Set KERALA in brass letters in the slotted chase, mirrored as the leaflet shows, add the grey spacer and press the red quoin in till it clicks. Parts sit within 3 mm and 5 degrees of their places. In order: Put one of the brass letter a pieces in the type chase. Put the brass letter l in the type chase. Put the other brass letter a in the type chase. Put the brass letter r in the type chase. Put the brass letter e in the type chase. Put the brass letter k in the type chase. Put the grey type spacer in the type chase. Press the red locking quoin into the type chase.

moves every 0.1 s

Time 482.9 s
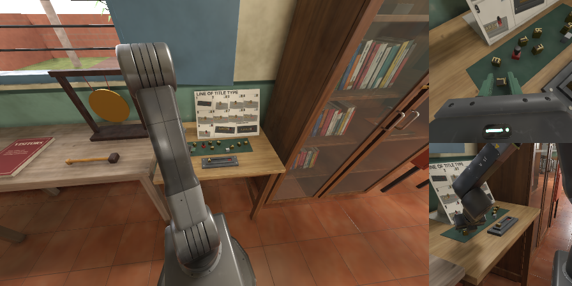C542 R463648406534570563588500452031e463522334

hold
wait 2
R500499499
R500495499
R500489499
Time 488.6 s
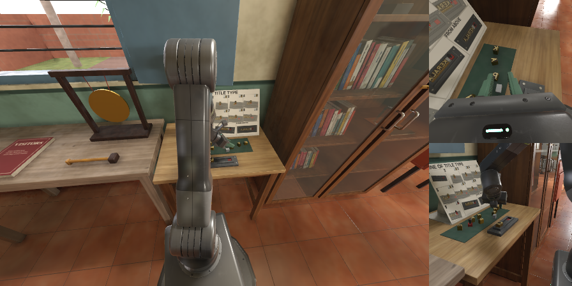C542 R524640407566567534546500411031e486520335

R529512527501487499500
R517509516501492499500
R507504507
hold
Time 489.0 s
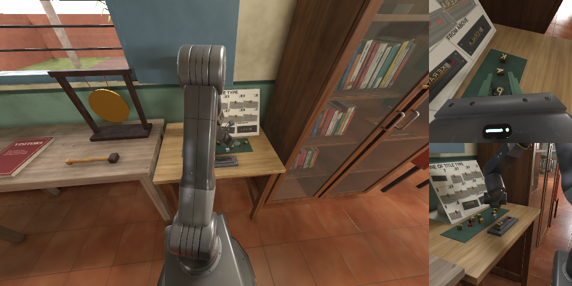C542 R531643414563566541555500416031e491523340

hold
hold
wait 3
R505504503500499500500
R510509506500498500500
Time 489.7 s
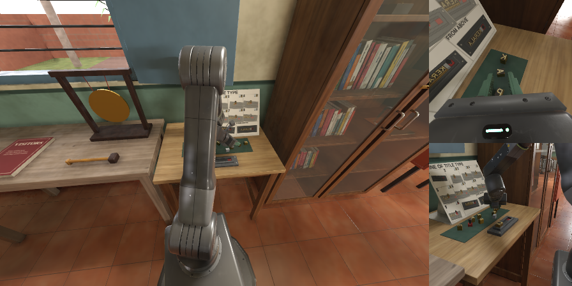C542 R532644415563566542556500417031e492524341

R512511507
R509509506501499500500
R506506504
R504503502
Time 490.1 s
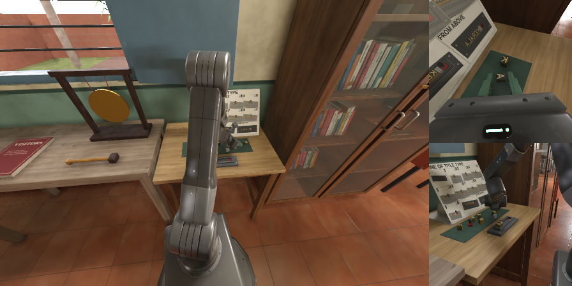C542 R536648417562566543557500418031e494527346

hold
hold
R499499499
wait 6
R499499499500500500483
hold
hold
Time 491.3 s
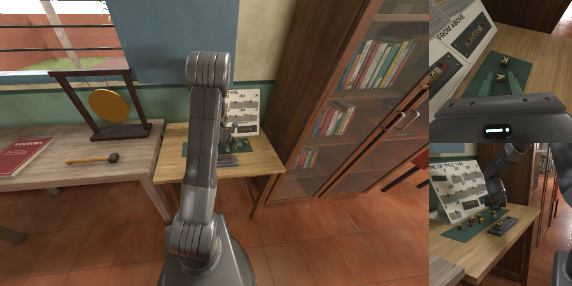C542 R536648418562566543557500418031e495527346

hold
hold
hold
R500496499
R500491499
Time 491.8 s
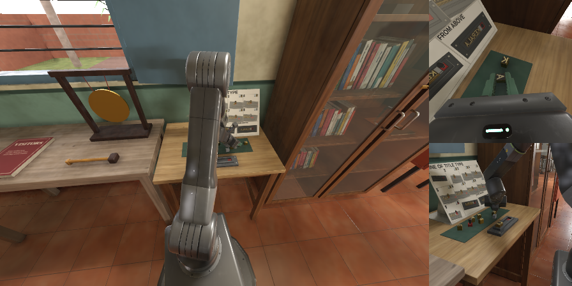C542 R536648418562566543557500418020e495527346

R500485498
R499479498499498499500
R497476497497494496500
R495478495495489493500
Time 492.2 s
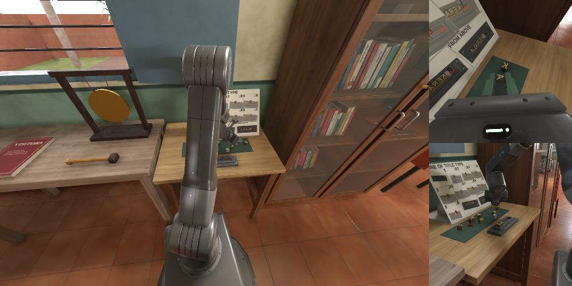C542 R536640417562565544560497420020e494523339

R493483493493482489500
R491490491490474486500
R488496488490470486500
R485499485491469490500
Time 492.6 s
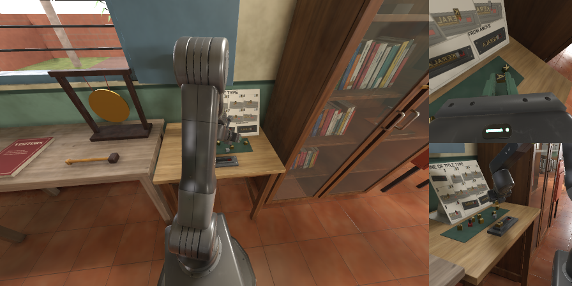C542 R532636414556561557581475447020e492519332

R483499484494472499500
R483499483498478509500
R484499484501484517500
R485500485503487522500
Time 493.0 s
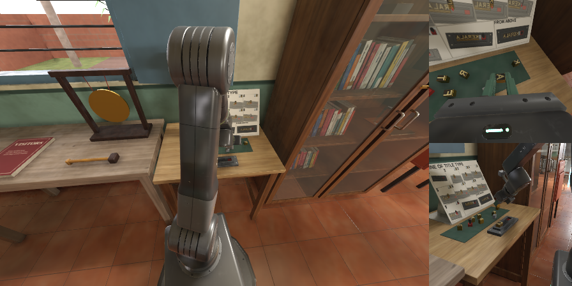C542 R525636407528567569596482479020e494515321

R484500484503487524500
R482500482502485524500
R480499481502480522500
R479499481503473517500
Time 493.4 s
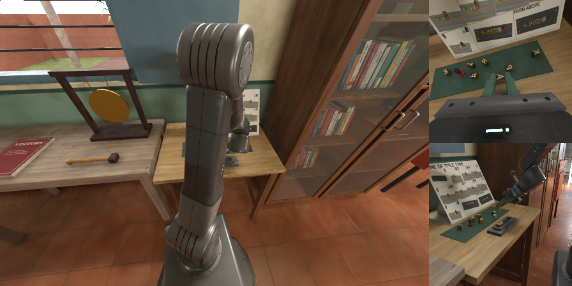C542 R517636399488567573599516503020e500514317

R480499481504468512500
R481499482504465506500
R482499484505463502500
R484499486506461499500
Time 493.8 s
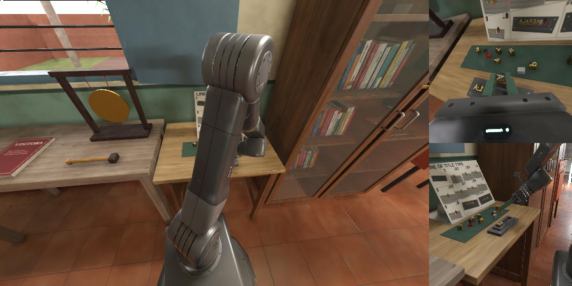C542 R509635391446560559583524551020e509518322

R486500487507461497500
R487500488508462495500
R487500489508462494500
R487500490508462494500
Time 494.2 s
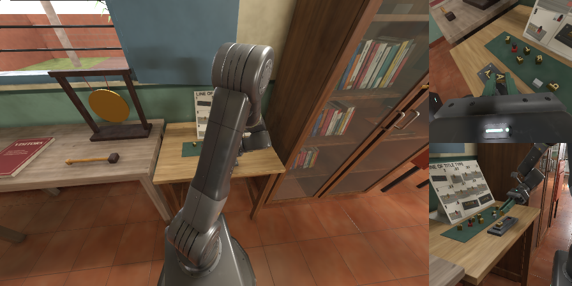C542 R503635386425560528542511590020e512522331

R489501491507464494500
R491502492506468495500
R493505493504475496500
R495510495503484498500
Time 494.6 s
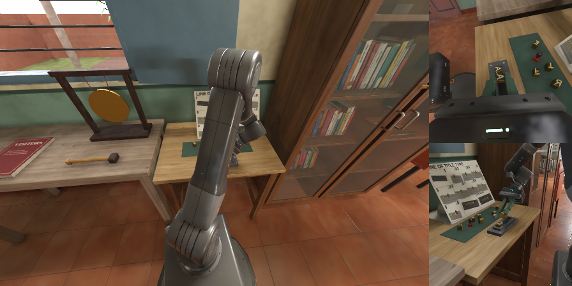C542 R500637382424565497497502600020e509525338

R497512497502492499500
R498510499
R499506499500499499500
R499503499
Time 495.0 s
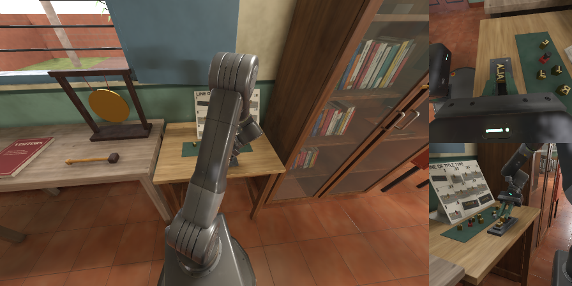C542 R499641382425565492489500599020e509527342

R499500499500500500500
hold
hold
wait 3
R499500500
